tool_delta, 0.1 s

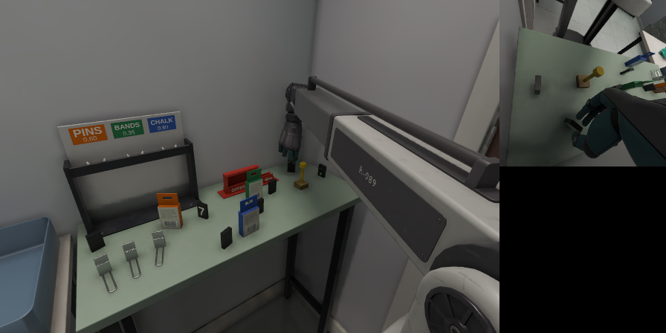R 159 360 838, 0 91 41, -20 40 -89, 19, tips 15 31 122, 24 67 122, 6 64 123, -9 31 79, -18 32 70. Base. Camera 424, 0 43 90, 100 1 0

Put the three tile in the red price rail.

R501506514500500500494t500503500i500499500m500495500r500500500l500500500
